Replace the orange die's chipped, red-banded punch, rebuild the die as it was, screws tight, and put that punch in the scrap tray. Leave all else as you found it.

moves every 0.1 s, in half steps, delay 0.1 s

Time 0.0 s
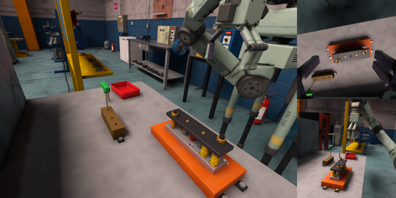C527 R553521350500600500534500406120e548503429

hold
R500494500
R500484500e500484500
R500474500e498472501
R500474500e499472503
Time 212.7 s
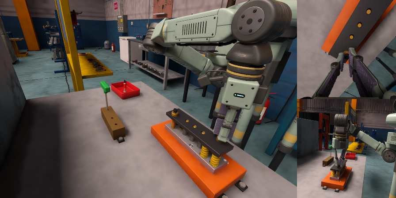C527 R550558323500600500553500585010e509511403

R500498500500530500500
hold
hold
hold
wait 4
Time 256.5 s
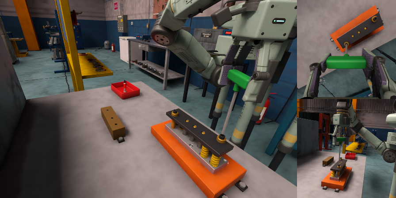C527 R549526323499600500502500600074e516501399

R486488515500446500500
R483494518502416499500e484522503
R480498521502400499500e487512513
R482498521502394499500e490502522
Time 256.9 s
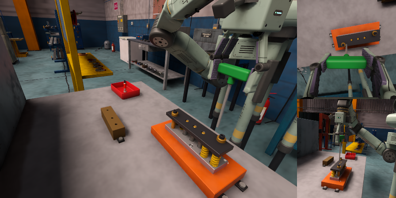C527 R546523326499600500457499590074e515504399

R482498521502392499500e492498526
R482498521502394499500e494498525
R480498521500392500500e494500525
R481498519500394500500e494500525
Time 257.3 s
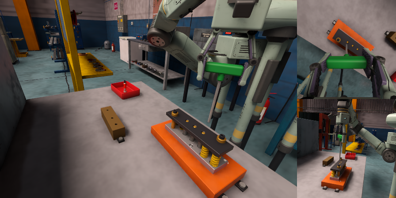C527 R542523331499600501406499533074e513504404

R481500519502392499500e494498525
R482500521502392499500e495498525
R482500521502392499500e495500525
R480498521500394500500e495500525
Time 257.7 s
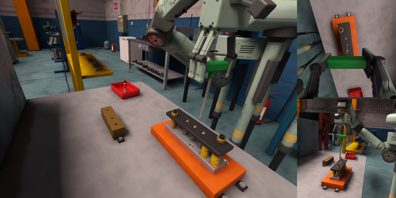C527 R538523335500600501410500456074e511504410

R480498521500390500500e495500525
R481500519500394500500e495500525
R481500519502392499500e497498524
R482500521502394499500e497498524
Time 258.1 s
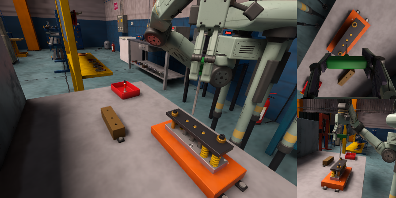C527 R534523340500600500470500405074e510504415

R482500521500394500500e498500526
R482500521500392500500e498500526
R482498521502390499500e497500524
R481498519502394499500e499498523
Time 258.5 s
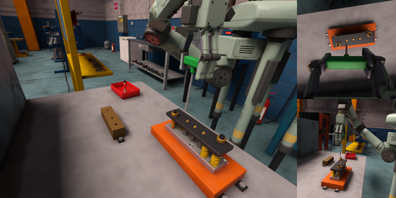C527 R530523344500600501546501411074e510504420

R479500520499392498500e500500525
R480500521499398498500e500500525
R483500518500420500500e499500523
R486500515500442500500e500498519
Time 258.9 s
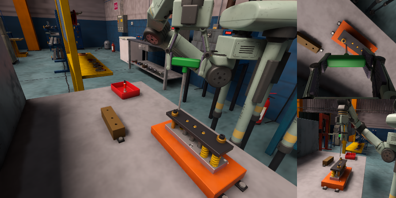C527 R525523348501600501595500468074e509504426

R490500509500470500500e501498510
hold
hold
hold
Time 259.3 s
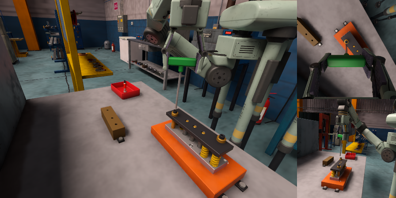C527 R524523350501600501599500487074e509504428

hold
R502506506502502499500
R502512512502504499500
R501516510502504499500
R499514504502504499500
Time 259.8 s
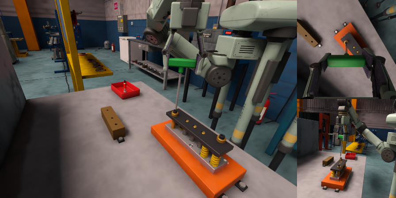C527 R524524351501600502599500485074e509504429

R500512500
R500510500
hold
hold
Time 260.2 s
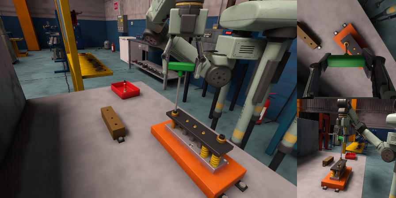C527 R524527352501600503599500484074e508505430

hold
R500500500500516500500
R500500500500536500500
R500500500500568500500
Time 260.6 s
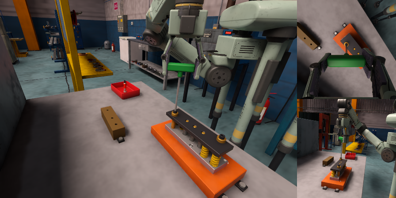C527 R524527352501600503598499479074e509505431

R500500500500596500500e517474520
R500500500500610500500e508488512
R498500501500610500500e503496510
R498500501499612498500e503498510
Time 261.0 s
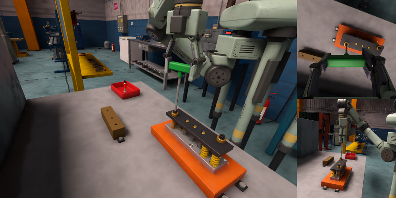C527 R524527352502600502567500426074e511501434

R501500502499612498500e501502508
R501498502500612500500e495508504
R500498500500612500500e495508504
R500500500500612500500e502500506
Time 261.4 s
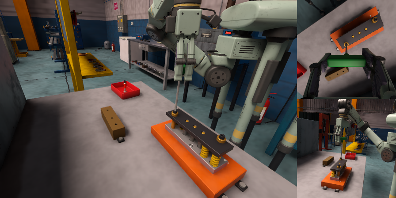C527 R524527352502600499489500401074e512501435

R500500500500614500500e502500506
R500500500498614501500e499502504
R500500500498614501500e499502503
R500500500498612501500e501498502
